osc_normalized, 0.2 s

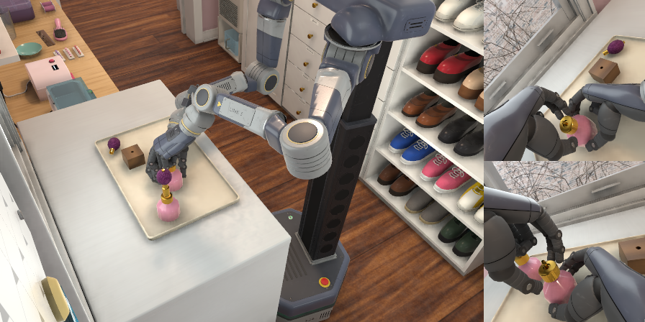R 510 127 35, -4 83 -55, 100 5 1, 51, tips 16 13 124, 24 79 125, 6 79 125, -10 44 56, -22 42 51. L 506 135 87, 0 -1 -100, -100 5 0, 37, tips 15 -21 124, 24 -73 125, 6 -73 125, -10 -40 66, -22 -39 60. Base. Camera 623 983 936, -25 -67 -70, -95 32 3

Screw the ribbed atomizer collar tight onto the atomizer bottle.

[0.000, 0.000, 0.000, 0.000, 0.000, 0.000, 0.25, 0.000, 0.000, 0.000, 0.000, 0.000, 0.000, 0.000, 0.000, 0.000, 0.000, 0.000, 0.000, 0.000, 0.000, 0.000, 0.002, -0.001, -0.002, 0.009, 0.006, 0.629, 0.23, 0.000, 0.000, 0.000, 0.000, 0.000, 0.000, 0.000, 0.000, 0.000, 0.000, 0.000, 0.000, 0.000, 0.000, 0.000, 0.000, 0.000, 0.000]
